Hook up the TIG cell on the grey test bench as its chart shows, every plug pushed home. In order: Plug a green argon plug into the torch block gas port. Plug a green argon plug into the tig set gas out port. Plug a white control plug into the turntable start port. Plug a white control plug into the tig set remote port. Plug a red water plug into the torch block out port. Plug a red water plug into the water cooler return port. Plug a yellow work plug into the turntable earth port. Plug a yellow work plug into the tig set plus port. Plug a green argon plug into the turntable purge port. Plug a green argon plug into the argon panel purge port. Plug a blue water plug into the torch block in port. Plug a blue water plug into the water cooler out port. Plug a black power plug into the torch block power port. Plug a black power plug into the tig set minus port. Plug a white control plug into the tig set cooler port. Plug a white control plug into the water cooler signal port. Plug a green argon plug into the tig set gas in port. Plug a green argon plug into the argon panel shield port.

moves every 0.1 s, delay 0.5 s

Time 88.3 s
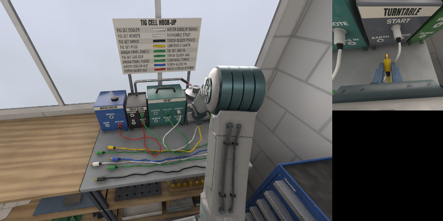C538 R551645408512585552597480511017e541538312 E489537

hold
hold
hold
R499501503
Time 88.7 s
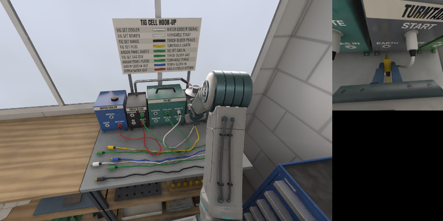C538 R550651414510585552597479515017e542543319 E489537

R499502505501500500500
R498502507
R498501506
R500500506
R500501506
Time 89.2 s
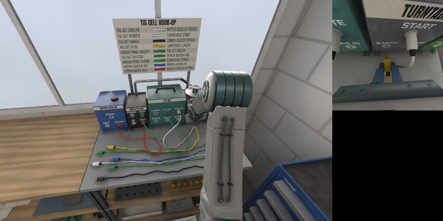C538 R550651415510585552597479515017e542543320 E489537

R499502507
R499503507
R499503506
R500503506
